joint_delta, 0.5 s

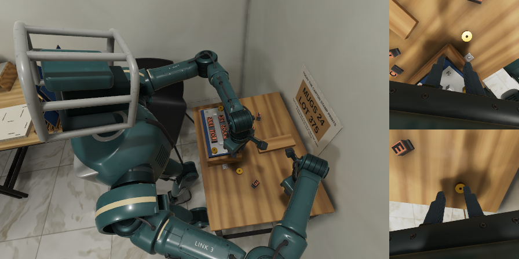R joints 92 37 -102 83 -87 80 -61, 531 -206 79, 0 1 -100, 96 27 0, 34. L joints 86 11 -88 99 87 -92 26, 390 -27 112, 0 1 -100, -88 -48 0, 35. Torso joints 377. Base. Camera 246 -364 856, 0 55 -84, 97 -22 -14

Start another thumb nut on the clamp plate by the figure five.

R449483489431476455323508 L463424462424459543744500
